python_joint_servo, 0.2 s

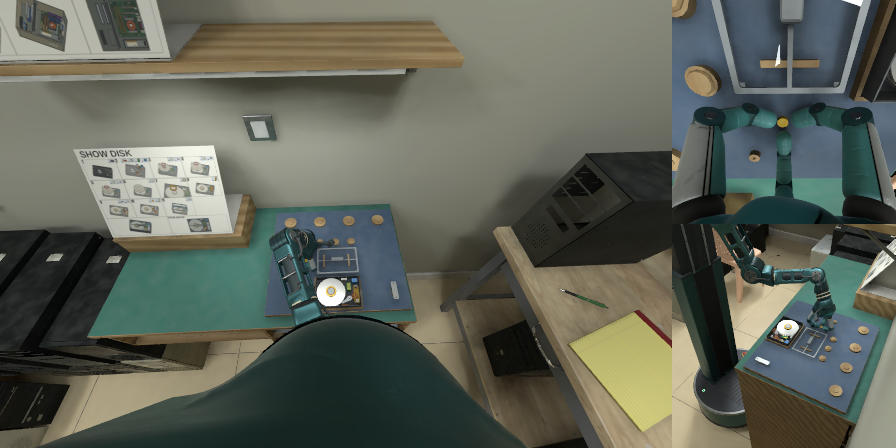R joints -29 17 82 -31 -73 -128, 494 165 880, 0 0 -100, -93 35 0, 20, tips 0 -18 136, 16 9 137, -16 9 137. Torso joints 788. Base. Head 7 54. Camera 103 9 1673, 58 7 -81, 12 -99 0
arm.servo_j([-0.499, 0.295, 1.428, -0.535, -1.268, -2.236])
arm.gripper.move(0.020)
arm.move_thumb(0.000, -0.018, 0.136)
arm.move_index(0.016, 0.009, 0.137)
arm.move_middle(-0.016, 0.009, 0.137)
torso.move(0.788)
base.move(0.000, 0.000, 0.000)
head.move(0.122, 0.943)

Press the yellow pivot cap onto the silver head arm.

arm.servo_j([-0.499, 0.294, 1.422, -0.536, -1.260, -2.232])
arm.move_thumb(0.000, -0.019, 0.136)
arm.move_index(0.016, 0.010, 0.136)
arm.move_middle(-0.016, 0.009, 0.136)
